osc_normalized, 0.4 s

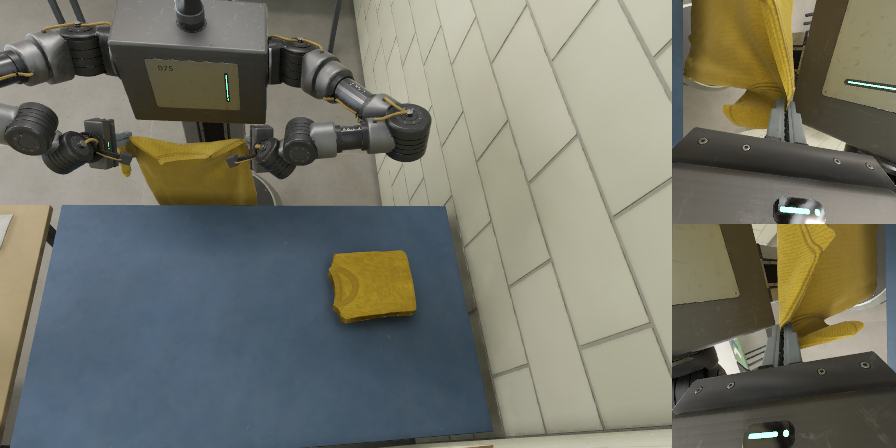R 232 -175 1079, -70 31 -64, 67 0 -74, 3. L 232 134 1079, -70 -31 -64, -67 0 74, 3. Base. Camera 976 158 2075, -44 17 -88, 7 99 15

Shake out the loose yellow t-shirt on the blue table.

[0.000, 0.000, 0.000, 0.000, 0.000, 0.000, 0.89, 0.000, 0.000, 0.000, 0.000, 0.000, 0.000, 0.92, 0.022, 0.000, -0.010]
